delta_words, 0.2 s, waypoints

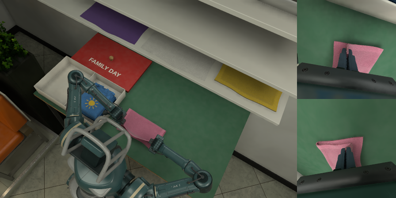R 116 1365 443, 3 94 33, -50 29 -81, 3. L -115 1366 586, 4 99 14, 52 -14 85, 3. Base. Camera 1420, 5 87 49, 100 -5 0

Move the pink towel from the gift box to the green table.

R left 3 down 15 near 6 tipaway 1 tipright 1 close 3 L left 3 down 15 near 5 close 3
